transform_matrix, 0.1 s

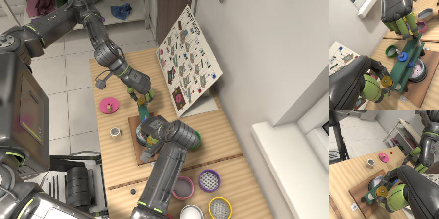R 423 -94 163, -2 2 -100, -43 90 3, 22, tips 15 28 124, 24 64 125, 6 65 125, -10 40 63, -21 40 57. L 423 78 163, 3 -1 -100, -84 54 -3, 24, tips 15 -28 124, 24 -67 126, 6 -66 125, -10 -40 65, -22 -39 59. Base. Camera 365 -436 916, 15 51 -85, 97 -26 2
right matrix: -0.903 -0.430 -0.020 0.423 -0.430 0.903 0.024 -0.094 0.008 0.030 -1.000 0.163; gripper: 0.022; thumb: 0.015 0.028 0.124; index: 0.024 0.064 0.125; middle: 0.006 0.065 0.125; ring: -0.010 0.040 0.063; little: -0.021 0.040 0.057
left matrix: -0.539 -0.842 0.031 0.423 -0.842 0.539 -0.009 0.078 -0.009 -0.031 -0.999 0.163; gripper: 0.024; thumb: 0.015 -0.028 0.124; index: 0.024 -0.067 0.126; middle: 0.006 -0.066 0.125; ring: -0.010 -0.040 0.065; little: -0.022 -0.039 0.059
base: 0.000 0.000 0.000

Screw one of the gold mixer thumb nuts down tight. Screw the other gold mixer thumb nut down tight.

right matrix: -0.998 -0.069 -0.001 0.423 -0.069 0.997 0.037 -0.095 -0.002 0.037 -0.999 0.163; gripper: 0.007; thumb: 0.017 0.047 0.118; index: 0.022 0.055 0.123; middle: 0.006 0.054 0.121; ring: -0.010 0.040 0.061; little: -0.021 0.040 0.056
left matrix: -0.810 -0.586 0.014 0.423 -0.586 0.810 -0.027 0.078 0.004 -0.030 -1.000 0.163; gripper: 0.007; thumb: 0.017 -0.047 0.118; index: 0.022 -0.055 0.122; middle: 0.006 -0.057 0.121; ring: -0.010 -0.040 0.062; little: -0.021 -0.040 0.056
